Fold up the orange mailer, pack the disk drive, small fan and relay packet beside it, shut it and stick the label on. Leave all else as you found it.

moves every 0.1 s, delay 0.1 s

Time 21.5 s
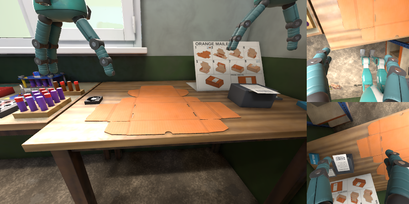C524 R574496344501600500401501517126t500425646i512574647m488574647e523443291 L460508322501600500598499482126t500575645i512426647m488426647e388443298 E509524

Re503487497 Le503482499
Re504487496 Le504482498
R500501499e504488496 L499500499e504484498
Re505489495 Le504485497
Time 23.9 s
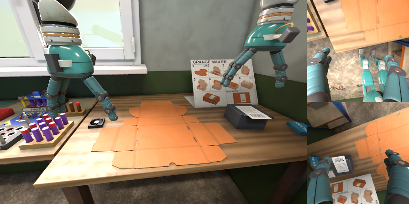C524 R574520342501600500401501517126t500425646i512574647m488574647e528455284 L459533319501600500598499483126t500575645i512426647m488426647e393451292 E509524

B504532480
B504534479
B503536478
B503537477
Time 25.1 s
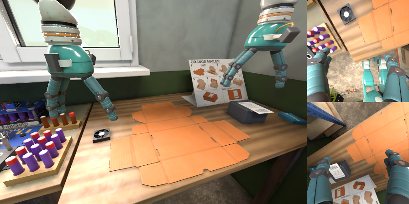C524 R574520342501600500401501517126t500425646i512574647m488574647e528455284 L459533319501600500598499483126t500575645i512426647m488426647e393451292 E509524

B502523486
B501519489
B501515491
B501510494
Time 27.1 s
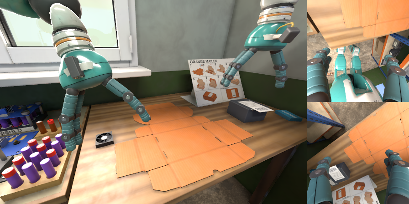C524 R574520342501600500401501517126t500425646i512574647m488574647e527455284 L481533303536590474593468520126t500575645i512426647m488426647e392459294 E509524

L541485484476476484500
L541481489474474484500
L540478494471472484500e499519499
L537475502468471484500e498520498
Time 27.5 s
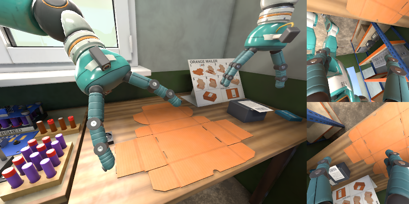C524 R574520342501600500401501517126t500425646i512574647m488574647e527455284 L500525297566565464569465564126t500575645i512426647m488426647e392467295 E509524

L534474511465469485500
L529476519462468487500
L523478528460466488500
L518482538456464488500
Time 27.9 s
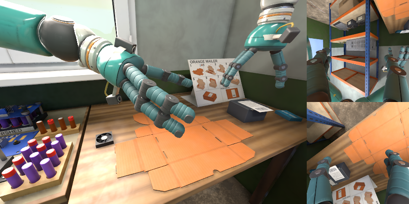C524 R574520342501600500401501517126t500425646i512574647m488574647e527455284 L514514303592532475525502597126t500575645i512426647m488426647e391476294 E509524

L513487548451462488500
L508494555448462488500
L503500557447462488500
L499506554446463488500
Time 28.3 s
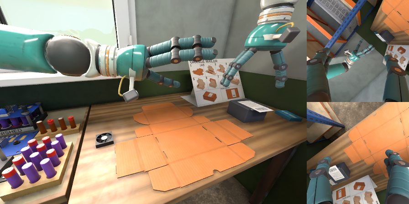C524 R574520342501600500401501517126t500425646i512574647m488574647e527455284 L519509325598512516481569570126t500575645i512426647m488426647e392488291 E509524

L494513549446465487500e511524498
L489521542447466486500e512524498
L485528534448466486500e512525496
L483534524448466486500e512525495
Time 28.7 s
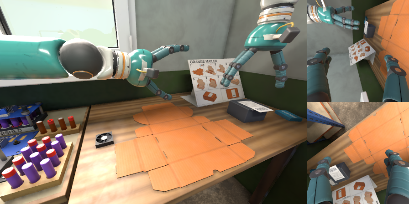C524 R574520342501600500401501517126t500425646i512574647m488574647e527455284 L516516346583523551482597485126t500575645i512426647m488426647e396497291 E509524

L481537514449466486500e512523495
L481541503450467488500
L483539496454468489500
L487533492459469491500
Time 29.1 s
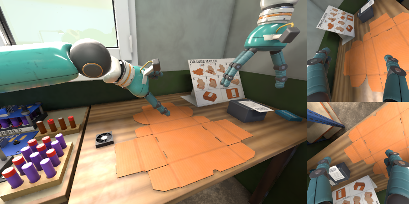C524 R574520342501600500401501517126t500425646i512574647m488574647e527455284 L507533351562553558523558422126t500575645i512426647m488426647e401507289 E509524

L491527491465470494500
L495518494472470496500
L498511498478470497500
L499505501483471498500e532513502
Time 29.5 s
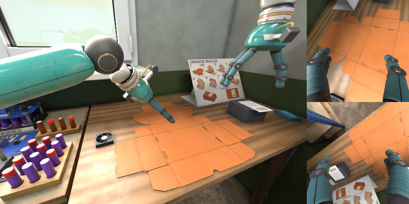C524 R574520342501600500401501517126t500425646i512574647m488574647e527455284 L503545348543575550563514424126t500575645i512426647m488426647e410516287 E509524

L500501501486471499500e533512502
L501500499488472499500
L500499498490474499500e530507501
L500498496492476500500
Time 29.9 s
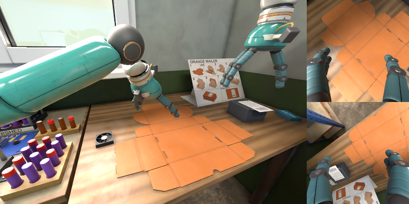C524 R574520342501600500401501517126t500425646i512574647m488574647e527455284 L503545347525585547590498456126t500575645i512426647m488426647e423521288 E509524

L500499494492478500500
L500499493493480500500
L499499493494482500500e521504498
L500498493495485500500e519504497
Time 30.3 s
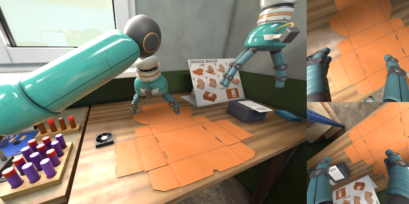C524 R574520342501600500401501517126t500425646i512574647m488574647e527455284 L502545345510590542599495487126t500575645i512426647m488426647e434522288 E509524

L500499494496488501500
L500499495497491501500
L500500496498494500500
L500500498499496500500
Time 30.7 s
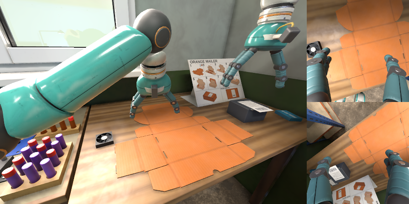C524 R574520342501600500401501517126t500425646i512574647m488574647e527455284 L502545342503592538600495504126t500575645i512426647m488426647e441524287 E509524

hold
hold
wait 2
R502500500500500499500
R505501500500501498500
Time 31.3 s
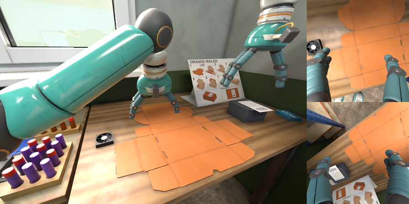C524 R574520342501600500401501517126t500425646i512574647m488574647e527455284 L502545342502593538600495506126t500575645i512426647m488426647e442524287 E509524

R509502500500502497500
R513502499500503496500e502508502
R517502499500504494500e503511503
R520503499499504493500e503512502
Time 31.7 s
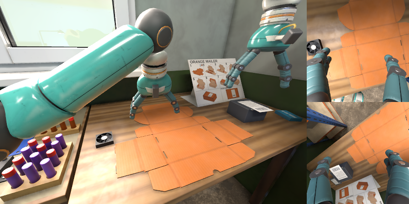C524 R577520341505600500402505520126t500425646i512574647m488574647e528457284 L502545342502593538600495506126t500575645i512426647m488426647e442524287 E509524

R522502499499504492500e504513502
R525502498500505490500e504515502
R527500499500505489500e504516501 L500499500
R529501498500505488500e505519502
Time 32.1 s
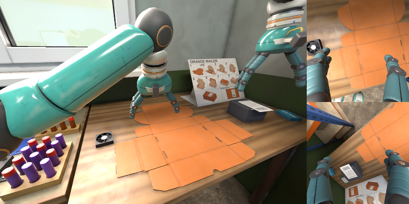C524 R587521341517598499405517526126t500425646i512574647m488574647e529463285 L502545342502593538600495506126t500575645i512426647m488426647e442524287 E509524

R530502498500505487500e505522501
R529498499500505485500e504522500
R528497499500505484500e505524499
R527498498500504483500e505527499
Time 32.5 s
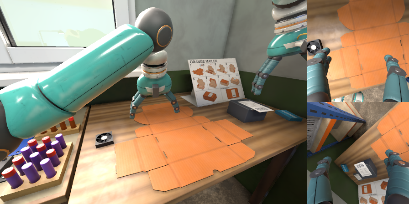C524 R600520340536593497412535533126t500425646i512574647m488574647e532471286 L502544342502593538600495506126t500575645i512426647m488426647e442524287 E509524

R526496500501503483500e504527497
R523497501501503482500e505528496
R520496502501502481500e505529495
R515496504501500481500e504530493
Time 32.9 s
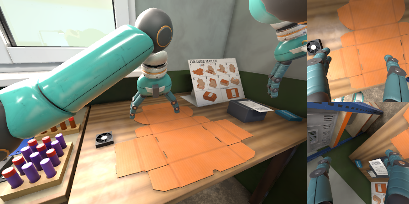C524 R612519340558581494426555538126t500425646i512574647m488574647e534483285 L502545342502593538600495506126t500575645i512426647m488426647e442524287 E509524

R511498506501498481500e504532491
R507497508501497480500e504532489
R504498512502494479500e504534487
R503499522502487475500e504537484
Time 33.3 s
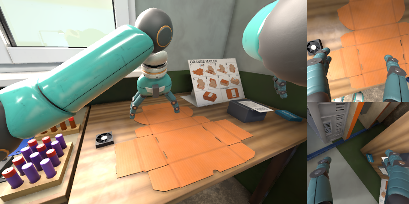C524 R618517343579561497444574539126t500425646i512574647m488574647e536496281 L502545342502593538600495506126t500575645i512426647m488426647e442524287 E509524

R503496532502479471500
R500495538501474471500
R493496541500472474500
R484499541499471476500e505525483
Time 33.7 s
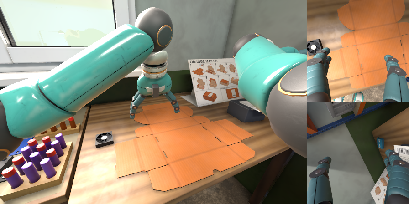C524 R619514356594526522468590529126t500425646i512574647m488574647e538511274 L502544342502593538600495506126t500575645i512426647m488426647e442524287 E509524

R474501540498469477500e504523483
R465501538498468478500e506522482
R458500535498468479500e509520484
R453501532498467481500e511518486
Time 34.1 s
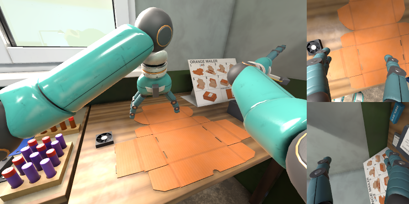C524 R607513374579496562491598517126t500425646i512574647m488574647e540521267 L502545342502593538600495506126t500575645i512426647m488426647e442524287 E509524

R448503528497466482500e513517487
R443507523495466483500e514515488
R440517515492467485500
R440526508489469486500e515512488
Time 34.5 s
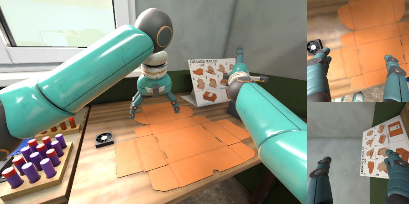C524 R583515387537484591511599513126t500425646i512574647m488574647e545528261 L502545342502593538600495506126t500575645i512426647m488426647e442524287 E509524

R444533501487470486500e517511489
R449538495484472485500e518509491
R458540491483475482500e519506495
R468535491484477478500
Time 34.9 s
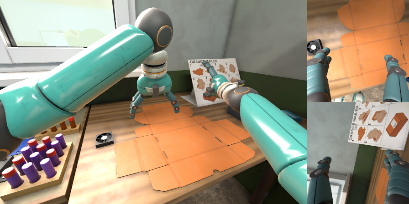C524 R557530389492501600529596502126t500425646i512574647m488574647e551533256 L502545342502593538600495506126t500575645i512426647m488426647e442524287 E509524

R479529493486478474500
R492520495488479470500
R504512497491479468500e526485516
R513506499493480467500e524482518
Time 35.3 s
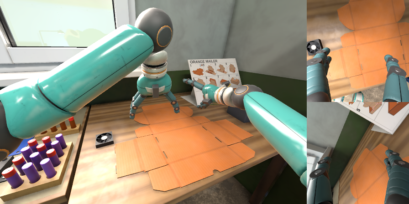C524 R546544385468530590563577497126t500425646i512574647m488574647e560532258 L502545342502593538600495506126t500575645i512426647m488426647e442524287 E509524

R519501499495482468500e524480517
R523499498495484471500e523479516
R525497498495485475500e520479514
R526498497494487478500e517482512
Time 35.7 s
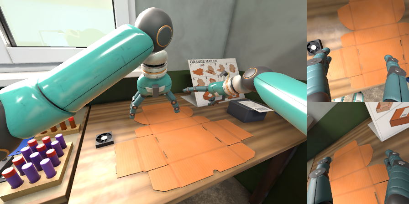C524 R554546384465554577591540513126t500425646i512574647m488574647e571524264 L502545342502592538600495506126t500575645i512426647m488426647e442524287 E509524

R524496496495489481500e515484510
R522496496496491484500e512486507
R518496496496493487500
R515498497497495490500
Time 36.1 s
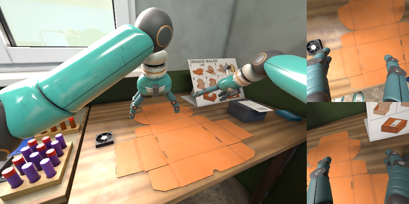C524 R564545382472569567595513527126t500425646i512574647m488574647e577517269 L502545342502593538600495506126t500575645i512426647m488426647e442524287 E509524

R511498498498497494500
R506498499498498497500
hold
hold
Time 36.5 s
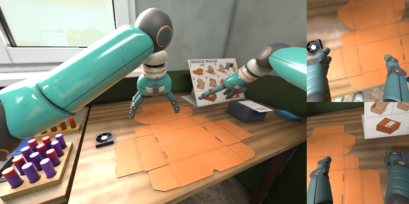C524 R569545381475574562595504532126t500425646i512574647m488574647e580513270 L502545342502593538600495506126t500575645i512426647m488426647e442524287 E509524

hold
R499513500t500508500i500492500m500492500 L498509506
R498525499501501500500t500512500i500488500m500488500 L496518512
R498532499t500511500i500489500m500489500 L495524514
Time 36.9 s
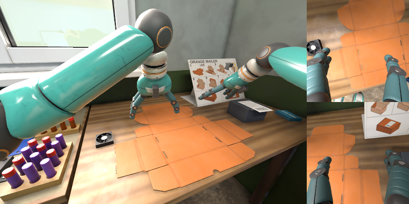C524 R569547381475574562595504532126t500427646i512572647m488572647e580514270 L502546343502593538600495506126t500575645i512426647m488426647e441524287 E509524

R498531500t500509499i500490499m500490499 L495523514
R499531500t500507500i500489500m500489500 L495524514
R500529500t500506500i500489500m500489500 L495524514
R500517500t500506500i500488500m500488500 L495523514
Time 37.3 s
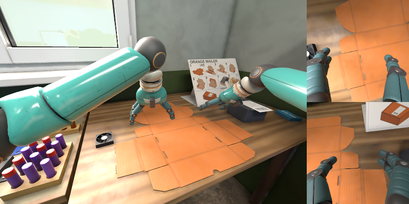C524 R569560381476574563595504532100t500440646i512557647m488557647e577516269 L500556349502593538600495506126t500575645i512426647m488426647e440525286 E509524

Rt500507500i500489500m500489500 L495520512
R500500500t500507500i500489500m500489500 L497512507
Rt500508500i500488500m500488500
Rt500508500i500488500m500488500
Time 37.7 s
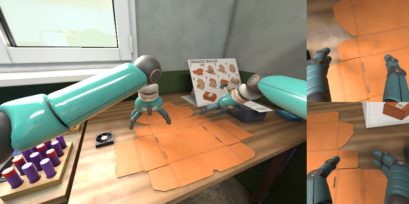C524 R568565381476574563595504532079t500448646i512544647m488544647e576516269 L498565354502593538600495506126t500575645i512426647m488426647e440526285 E509524

Rt500509500i500488500m500488500
Rt500509500i500488500m500488500
Rt500509500i500493500m500493500
Rt500512500i500494500m500494500
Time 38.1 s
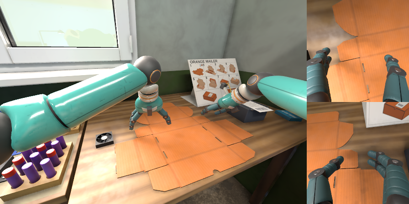C524 R568565381476574563595504532055t500458646i512530647m488530647e576516269 L498565354502593538600495506126t500575645i512426647m488426647e440526285 E509524

Rt500512500i500496500m500496500
Rt500512500
Rt500504499i500495499m500495499
Rt500509497i500491498m500491498
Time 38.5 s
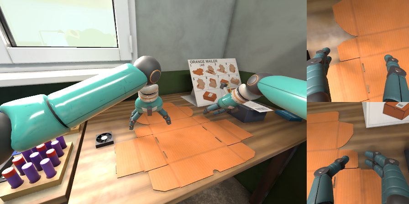C524 R568565381476574563595504532036t500471646i512524647m488524647e576516269 L498565354502593538600495506126t500575645i512426647m488426647e440526285 E509524

Rt500503500i500500499m500500499
Ri500502500m500502500
Rt500499501
hold
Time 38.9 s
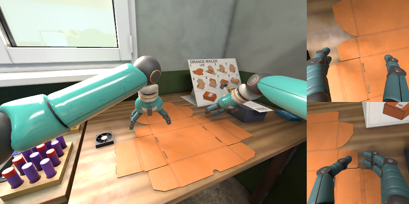C524 R568565381476574563595504532027t500477645i512521646m488521646e576516269 L498565354502593538600495506126t500575645i512426647m488426647e440526285 E509524

Ri500501501m500501501
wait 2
R498508500500499500500 L499509500
R496516500 L498516499500499500500
R496516501500499500500 L498517498
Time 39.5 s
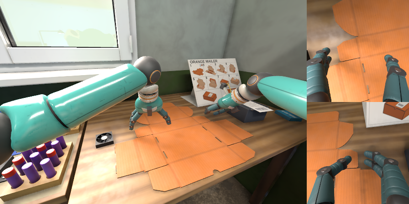C524 R568566381476574563595504532030t500476645i512523647m488523647e576516270 L498566354502593538600495506126t500575645i512426647m488426647e440526285 E509524

R497511501 L500512499e498501499
R498509500 L500509499
R499508499 L500508500
R499507499m500501500
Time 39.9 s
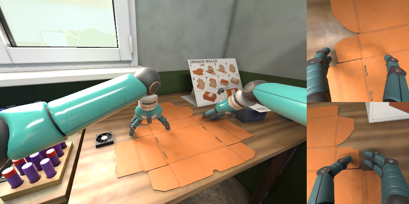C524 R567571381475574563594504533029t500476645i512523647m488522646e574515271 L497572353502593538600495507126t500575645i512426647m488426647e439527283 E509524

R499507499499500500500
hold
Rm500502501
R498506497m500502502 L501501500
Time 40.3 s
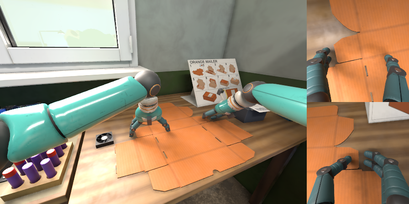C524 R567572382476573563594503533029t500476645i512523647m488522645e574515272 L498573353501593538600496507126t500575645i512426647m488426646e440528283 E509524

R495503492m500503502 L506501497
R493501486 L512500493
R498501485m500500501 L513499491m500503501
R505501488 L511499492m500504502
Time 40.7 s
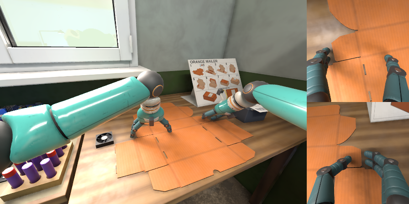C524 R565571379476574563594503533031t500476645i512523647m488525647e574519268 L500573352501593538600496507126t500575645i512426647m488423645e441528283 E509524

R510501490m500499500 L510499494
R511502491m500499500 L510499494m500504502
R510502491 L510500493
R510501491 L509500493m500503501
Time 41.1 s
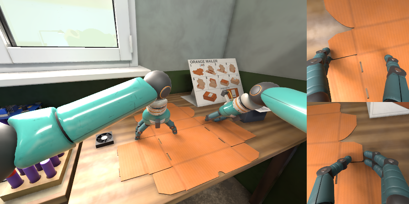C524 R568571375475574563594503533030t500476645i512523647m488523647e577523263 L504573348502593538600495507126t500575645i512426647m488426647e444529282 E509524

R510501491 L509501493
R510501491 L509501493
R510501491 L510501493
R510501491 L510501493
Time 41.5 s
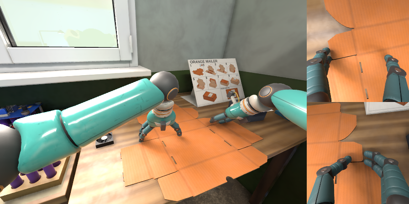C524 R572571371475574563594504533030t500476645i512523647m488523647e580526259 L508573345501593538600496507126t500575645i512426647m488426647e446529280 E509524

R511501491m500501500 L511500493
R511499493 L510499494
R507488498 L504491497
R503477502500499499500 L497484499499499500500m500502500e496496505
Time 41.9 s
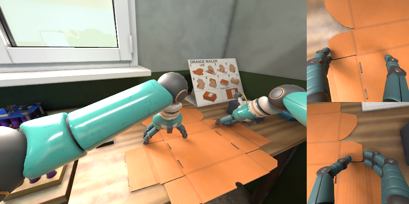C524 R577571367475574563594504533030t500476645i512523647m488523647e583528256 L512572342501593538600495507126t500575645i512426647m488427647e450530280 E509524

R500478496501496497500 L497488494497494501500m500499499e502496504
R499489486502492494500 L501498487494489502500m500498499e512498499
R500496477502489491500 L505503482492487502500e517500496
R500495472503487489500 L506503482493487502500e517499496
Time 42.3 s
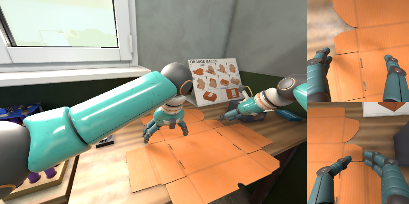C524 R578564364475574562592499538030t500476645i512523647m488523647e586528253 L512568339497594533599497516126t500575646i512426647m488428647e452529280 E509524

R499497469503485489500 L504508486495490502500m500499500
R499497470503485489500 L502511492497494501500
R499498471503486488500 L501513496
R499498470503486488500 L501512499e504504493
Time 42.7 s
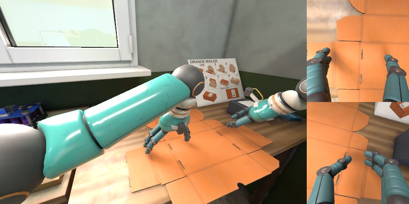C524 R578562352476576561581481556030t500476645i512523647m488523647e592532242 L513571333491596525595501530126t500575646i512426647m488426646e457529278 E509524

R499498470502485489500 L500508500
R500497470502485489500
R500498471503486489500
R499498471503486489500 Lm500502501
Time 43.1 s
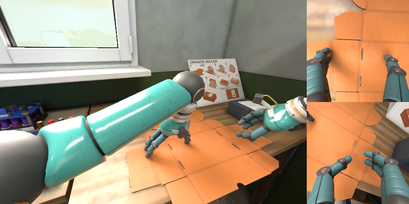C524 R577561339477577559563466570030t500476645i512523647m488523647e598534231 L514574333491596525595501530126t500575645i512426647m488425646e458530277 E509524

R500497471503486489500
R500497471503486489500 Lm500503501
R499497470502485489500
R499497471502485488500
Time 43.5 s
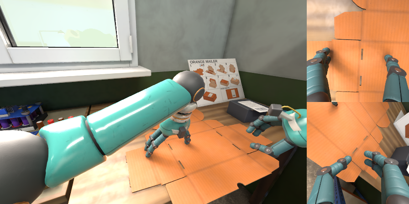C524 R577560326478578558540453579030t500476645i512523647m488523647e605533220 L514574333491596525595501530126t500575645i512426647m488425646e458530277 E509524

R499497471503486488500
R498498472503486489500 Lm500504501
R495502473503486489500 Lm500504502
R491506474503486489500
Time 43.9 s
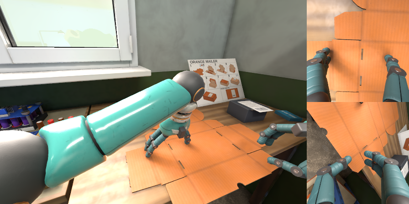C524 R577559312480580557513445582030t500476645i512523647m488523647e612529209 L514574333491596525595501530126t500575645i512426647m488425646e458530277 E509524

R482515474502486489500
R473522474502487490500 Lm500505502
R470525478502489491500
R474525485502491493500
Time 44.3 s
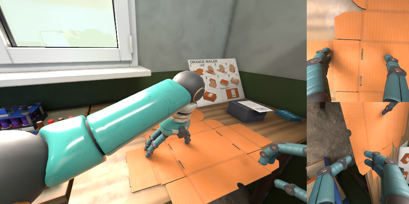C524 R569565301482581556487441580030t500476645i512523647m488523647e612528201 L514574333491596525595501531126t500575645i512426647m488425646e458530277 E509524

R483524498501494496500 L499505500
R491523507 Lm500505502
R496514508500500500500
Lt500499501
